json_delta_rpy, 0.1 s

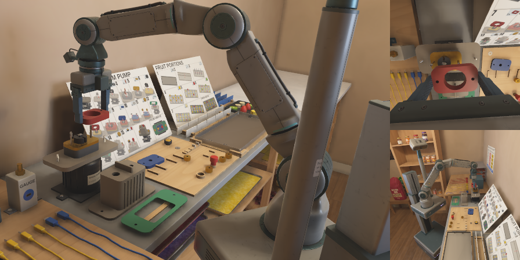R 475 409 229, 0 0 -100, 59 -80 0, 92. Base. Camera -482 594 563, 82 -44 -35, -44 -89 9

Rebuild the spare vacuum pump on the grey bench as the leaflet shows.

{"arm": {"position": {"x": -0.1, "y": 8.6, "z": -4.0}, "rotation": {"roll": 0.2, "pitch": 0.0, "yaw": -0.3}, "grip": 0.74}}
